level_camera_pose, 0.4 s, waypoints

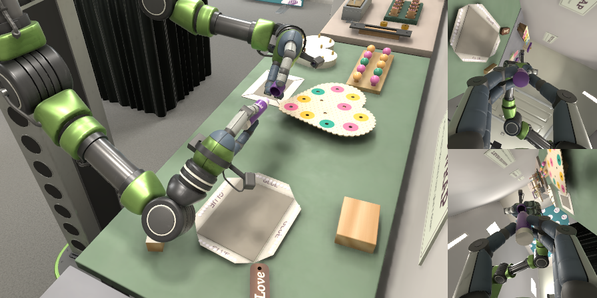R 36 405 569, 56 -8 83, -26 93 27, 13, tips 0 -15 145, 12 15 146, -12 14 146. L 96 392 654, -27 25 -93, 23 -92 -31, 15, tips 0 16 145, 12 -16 146, -12 -16 146. Base. Camera 601, -2 65 76, 100 3 0
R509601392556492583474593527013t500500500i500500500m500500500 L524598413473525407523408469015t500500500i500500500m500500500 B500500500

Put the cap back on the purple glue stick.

R511601394553490584475593527000t500521490i500478489m500484493 L524598413471524407522408469001t500485494i500513495m500510496
